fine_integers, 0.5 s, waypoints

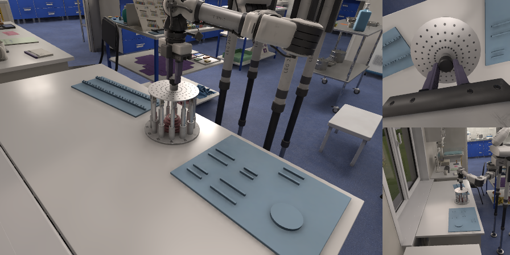R 619 -23 207, 1 0 -100, 4 100 0, 31. Base. Camera 1184 569 529, -64 -56 -53, -69 72 7
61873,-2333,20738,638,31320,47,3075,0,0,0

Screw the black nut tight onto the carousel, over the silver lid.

61760,-2382,20572,13881,28214,225,0,5,-36,-2
